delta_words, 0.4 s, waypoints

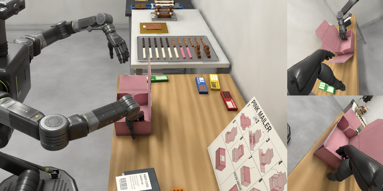R -43 876 1082, 15 99 -4, 1 4 100, 66, tips 15 6 124, 21 87 125, 4 87 125, -13 88 121, -28 90 109. L -142 714 1485, 12 98 -14, -54 18 82, 96, tips 15 12 123, 21 -106 124, 4 -106 125, -13 -107 121, -28 -103 103. Base. Camera 896, 0 54 84, 100 0 0

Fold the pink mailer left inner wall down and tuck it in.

R left 1 down 11 tipnear 2 open 4t500500500i502507500m500500500r500500500l500500500 L right 7 down 32 away 12 tipnear 1 close 29t500479501i500521501m500517500r500518500l500512506 B500500500
